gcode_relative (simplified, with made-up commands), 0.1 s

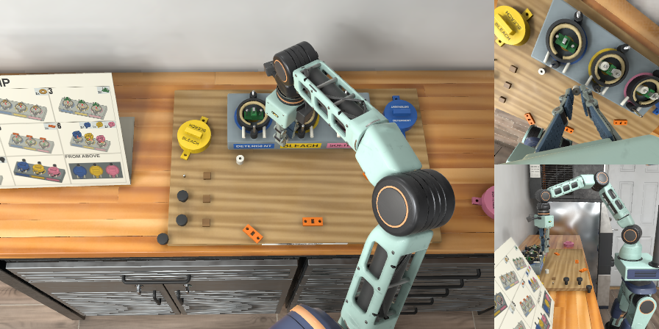R 532 81 120, 0 0 -100, 71 -71 0, 17. Base. Camera -56 187 1239, 42 -1 -91, -1 -100 1

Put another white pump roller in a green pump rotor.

G91 G1 X13.1 Y8.7 Z5.7 A0.0 B0.1 C7.3 S9.6
